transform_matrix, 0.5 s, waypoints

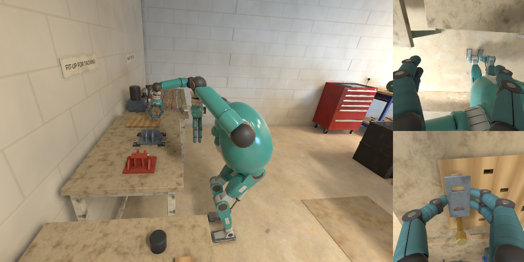R 592 -302 75, 7 0 -100, 100 1 7, 33, tips 0 -25 144, 12 25 146, -12 25 146. L 335 307 224, 0 0 -100, 0 -100 0, 126, tips 0 75 145, 12 -74 147, -12 -74 147. Base. Camera 436 1115 619, -12 -90 -43, -99 10 5
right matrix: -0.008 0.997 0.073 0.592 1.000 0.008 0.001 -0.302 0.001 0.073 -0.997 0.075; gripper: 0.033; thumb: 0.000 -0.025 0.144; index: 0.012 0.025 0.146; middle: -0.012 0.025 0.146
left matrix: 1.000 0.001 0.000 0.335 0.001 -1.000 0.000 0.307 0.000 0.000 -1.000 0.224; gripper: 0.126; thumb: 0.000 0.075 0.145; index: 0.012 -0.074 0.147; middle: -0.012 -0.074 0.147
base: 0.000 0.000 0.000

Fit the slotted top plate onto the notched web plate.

right matrix: 0.264 0.962 0.071 0.595 0.965 -0.263 -0.027 -0.260 -0.007 0.076 -0.997 0.119; gripper: 0.019; thumb: 0.000 0.006 0.130; index: 0.012 0.000 0.137; middle: -0.012 -0.001 0.137
left matrix: 1.000 0.001 0.000 0.335 0.001 -1.000 -0.001 0.307 0.000 0.001 -1.000 0.224
